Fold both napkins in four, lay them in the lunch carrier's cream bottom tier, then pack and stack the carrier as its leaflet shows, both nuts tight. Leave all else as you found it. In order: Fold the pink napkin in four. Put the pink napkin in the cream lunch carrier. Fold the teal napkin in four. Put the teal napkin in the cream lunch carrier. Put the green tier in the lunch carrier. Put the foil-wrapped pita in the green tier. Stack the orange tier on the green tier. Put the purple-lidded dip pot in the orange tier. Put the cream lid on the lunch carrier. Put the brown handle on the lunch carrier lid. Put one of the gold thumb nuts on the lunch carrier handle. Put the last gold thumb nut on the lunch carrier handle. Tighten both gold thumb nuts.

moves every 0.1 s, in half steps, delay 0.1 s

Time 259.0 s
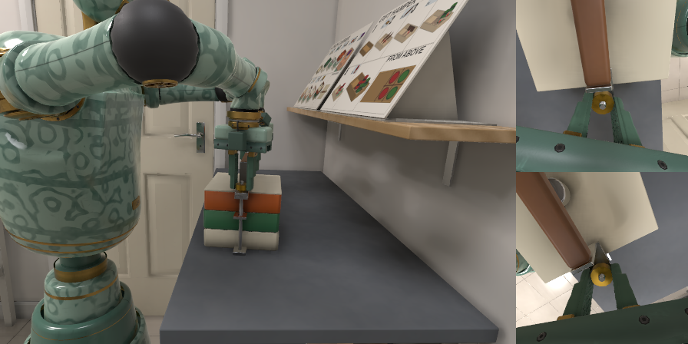C513 R493550412500600501595500468025e469489344 L497551463500600499408500540025e474495533

L498500498500544500500
L498500498500554500500
L498500498500548500500
L496500498500534500500
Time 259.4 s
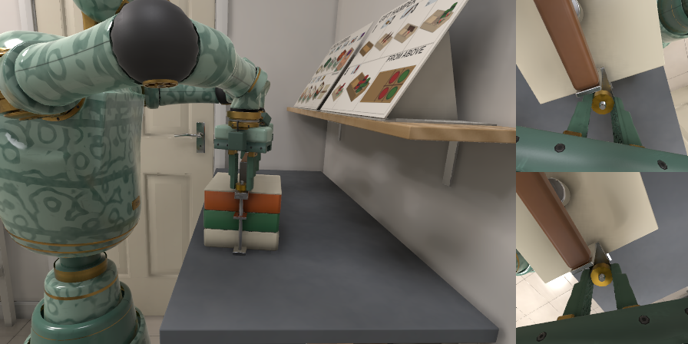C513 R493550412500600501595500468025e469489344 L497551463500600500422500563025e474498533

R498498500 L498498500500496500500
hold
hold
hold
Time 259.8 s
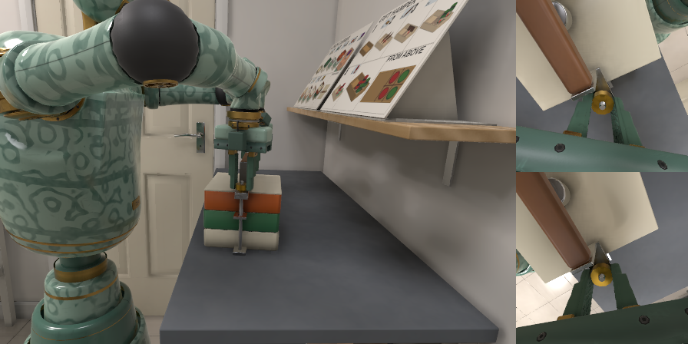C513 R493550412500600501595500468025e469489344 L497551463499600500427500568025e474498533

hold
R498498500500516500500 L498498500500512500500
R498498500500532500500 L498498500500530500500
R498498500500550500500 L498498500500548500500
R498500500500556500500 L498498500500556500500
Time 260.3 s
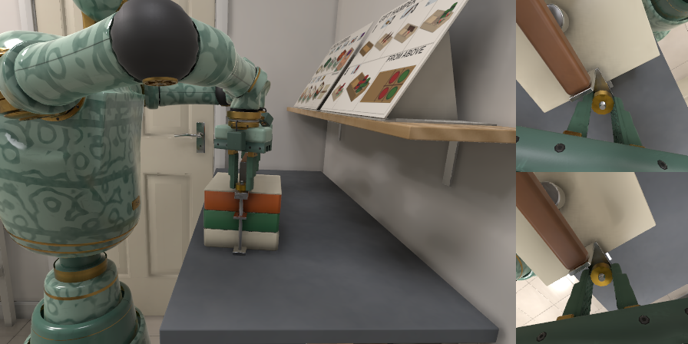C513 R493550412500600501591500459026e469489344 L497551463499600500432500574025e474499533

R498500500500538500500 L498498500500540500500
hold
R500498500
hold
